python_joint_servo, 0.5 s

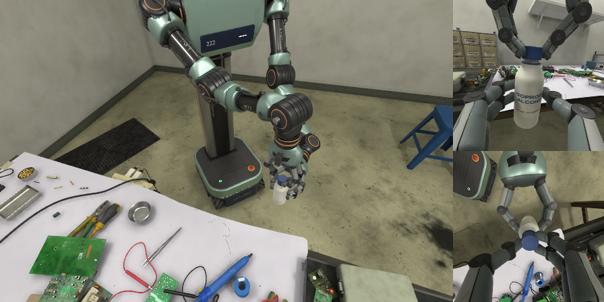R joints 51 -16 56 -10 -104 -18, 647 -84 175, 5 3 -100, 89 46 6, 16, tips 0 -17 144, 12 18 146, -12 15 145. L joints 29 -11 39 96 -54 -27, 646 -73 107, 50 -87 0, -87 -50 0, 36, tips 0 27 145, 12 -26 146, -12 -27 146. Torso joints 666. Camera 920 -360 688, -64 25 -72, 42 90 -6
right.servo_j([0.886, -0.286, 0.976, -0.169, -1.822, -0.309])
right.gripper.move(0.016)
right.move_thumb(0.000, -0.017, 0.144)
right.move_index(0.012, 0.018, 0.146)
right.move_middle(-0.012, 0.015, 0.145)
left.servo_j([0.503, -0.186, 0.677, 1.684, -0.945, -0.477])
left.gripper.move(0.036)
left.move_thumb(0.000, 0.027, 0.145)
left.move_index(0.012, -0.026, 0.146)
left.move_middle(-0.012, -0.027, 0.146)
torso.move(0.666)

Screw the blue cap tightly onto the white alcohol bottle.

right.servo_j([0.903, -0.314, 0.933, -0.240, -1.817, 0.820])
right.gripper.move(0.002)
right.move_thumb(0.000, 0.004, 0.134)
right.move_index(0.012, -0.001, 0.138)
right.move_middle(-0.012, 0.000, 0.139)
left.servo_j([0.502, -0.186, 0.680, 1.683, -0.944, -0.475])
left.gripper.move(0.021)
left.move_thumb(0.000, 0.001, 0.135)
left.move_index(0.012, -0.005, 0.139)
left.move_middle(-0.012, -0.004, 0.139)
